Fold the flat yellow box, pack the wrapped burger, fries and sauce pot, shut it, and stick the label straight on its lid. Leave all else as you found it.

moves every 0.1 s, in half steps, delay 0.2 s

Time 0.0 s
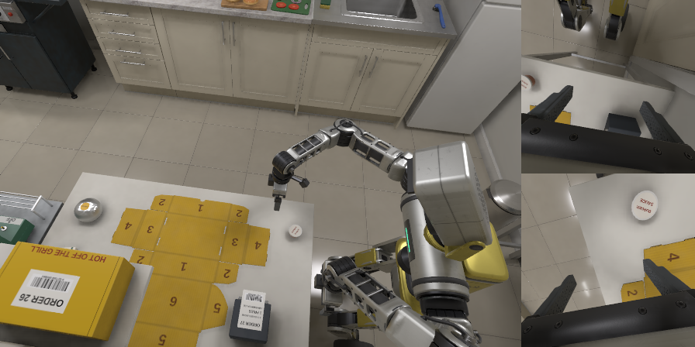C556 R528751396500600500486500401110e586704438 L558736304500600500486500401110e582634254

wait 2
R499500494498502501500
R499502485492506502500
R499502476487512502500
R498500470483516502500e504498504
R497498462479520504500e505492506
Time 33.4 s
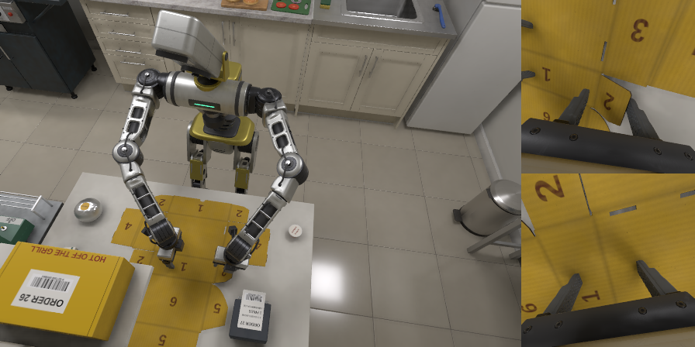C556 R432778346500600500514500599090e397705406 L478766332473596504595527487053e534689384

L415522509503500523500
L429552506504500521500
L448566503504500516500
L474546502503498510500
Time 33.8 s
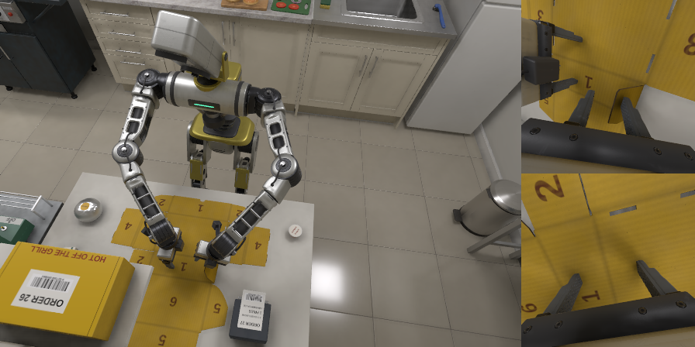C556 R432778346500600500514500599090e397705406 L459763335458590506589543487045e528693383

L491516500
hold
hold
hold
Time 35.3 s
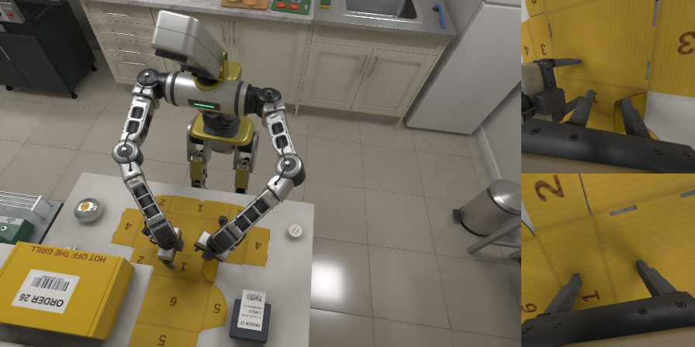C556 R432778346500600500514500599090e397705406 L461760345460591511581541459044e534689384

L503502619483558484500e513466509
L485516619481556485500
L476522617483556484500
L471526608484556486523
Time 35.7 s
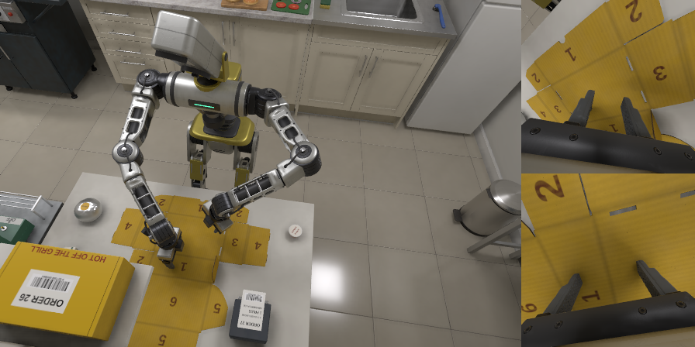C556 R432778346500600500514500599090e397705406 L466756370476596511559524422044e543680388

L452538579484556486500e403494476
L430550548481558485540
L411558518481556485532
L409558501485550487500
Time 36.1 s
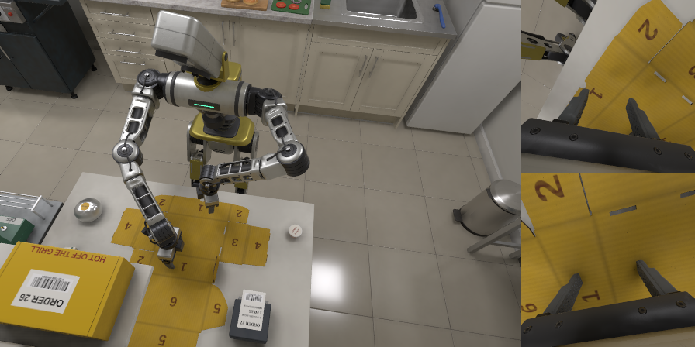C556 R432778346500600500514500599090e397705406 L459763393490599504522506403067e529677384

L441536498492532493500
L481512498
hold
hold
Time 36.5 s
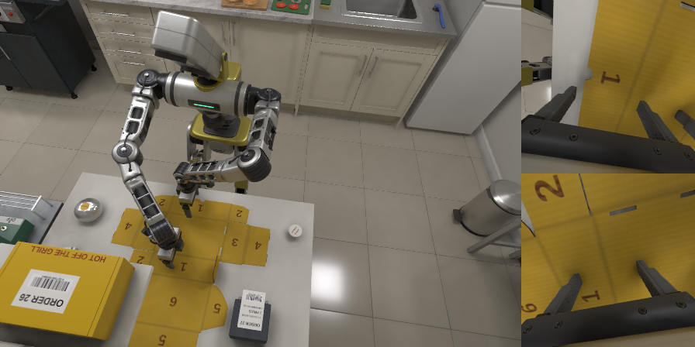C556 R432778346500600500514500599090e397705406 L442773396500600494486494401099e503683383

hold
hold
L498500496
L498500496500500500500
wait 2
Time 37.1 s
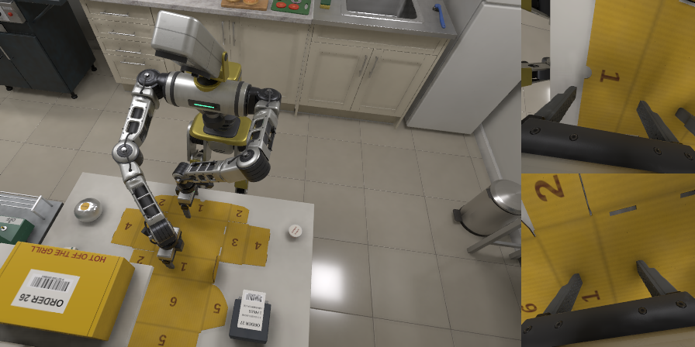C556 R432778346500600500514500599090e396705406 L442773396499600494486494401099e503683383

L501522497
L502538495
R500524504 L500528487
R502522508 L498508479
R501524511 L496494479e498490501
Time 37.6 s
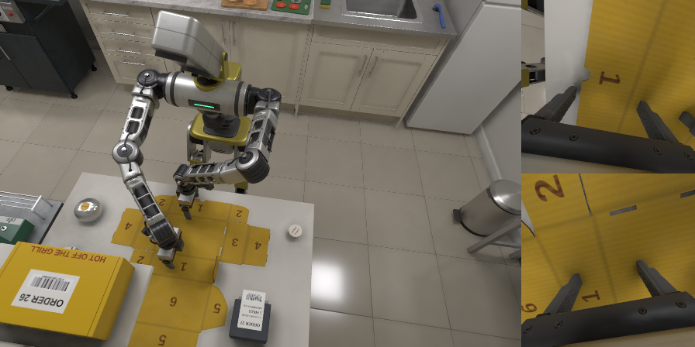C556 R432778346500600500514500599090e396705406 L442777395499600494486494401099e502686383

R502524513 L497482481
R502524513 L497470477
R502524513 L497464472
L497460466
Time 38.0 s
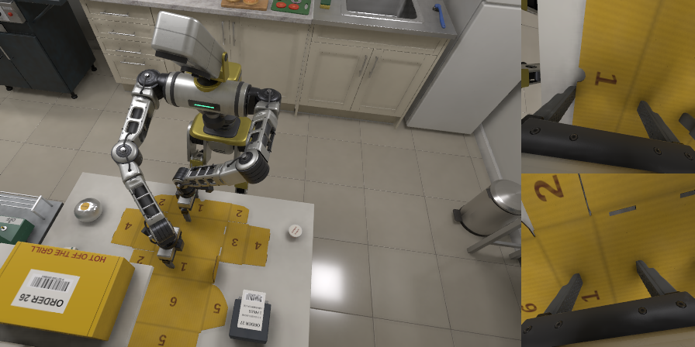C556 R432778346500600500514500599089e396705406 L441777394500600496485496401101e503685383

L497462466
R502524508 L499480489486498503500
R499524503 L503504514479498504500
L503532523477500503500
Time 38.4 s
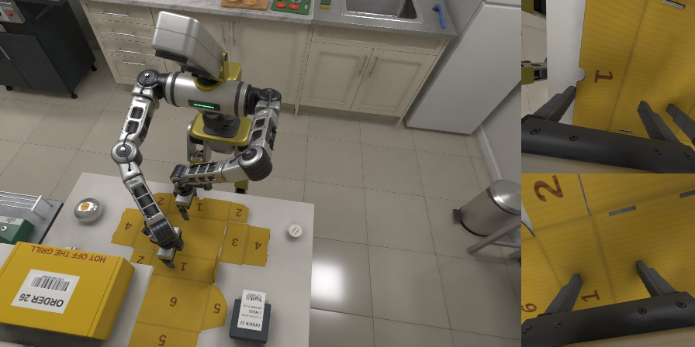C556 R432778346500600500514500599088e396705406 L441769392500600497485497401101e505681383

L502548517479500502500e462510505
L498534501487500502500e475508504
L497510486
L498490479496500502500
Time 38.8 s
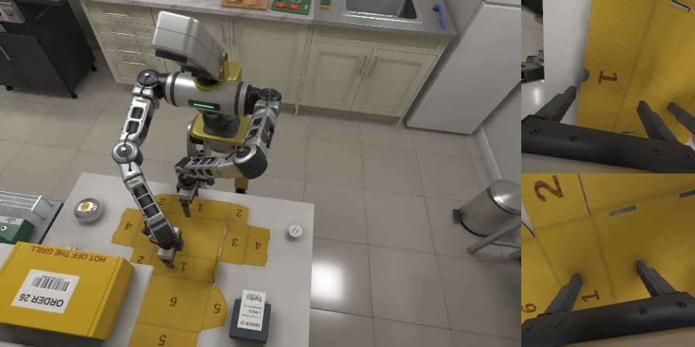C556 R432778346500600500514500599089e396705406 L442774395498598481486481403099e500681384

L498474479494500501500
L499452467493500499500
R501522502 L503438452494500501500
L520444437
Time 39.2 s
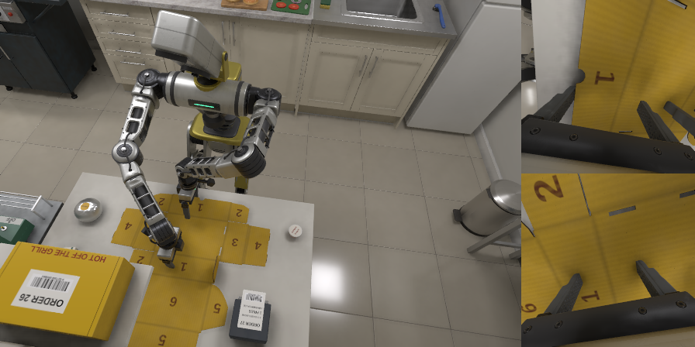C556 R432778346500600500514500599089e396705406 L441773393497597478486478404101e499679384

R500524504 L538458432497500499482
L549474433505500497500
L557490434512500496477e563492500
L561504438514500497500
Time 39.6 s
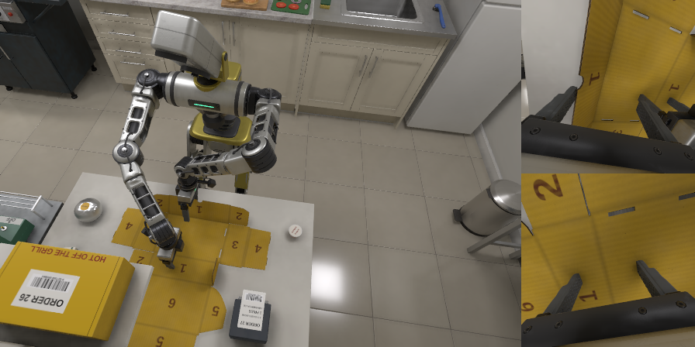C556 R432778346500600500515500599090e397705406 L445761383496597477486476404084e509672384

L564514444513500498483
L564528448510500497500
L560540450507500496500
L540552451
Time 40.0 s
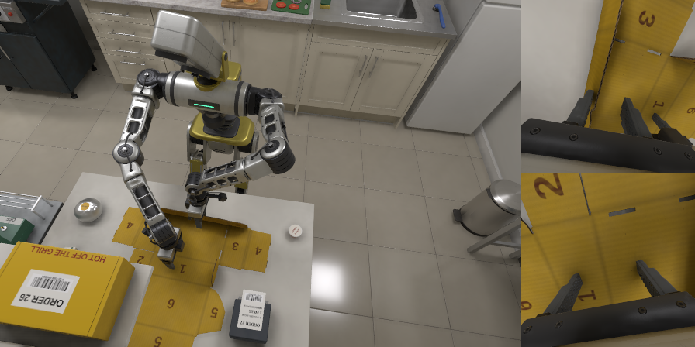C556 R432778346500600500515500599090e397705406 L457761371497599487486486402044e522673384

L521560456
L511544472
hold
hold
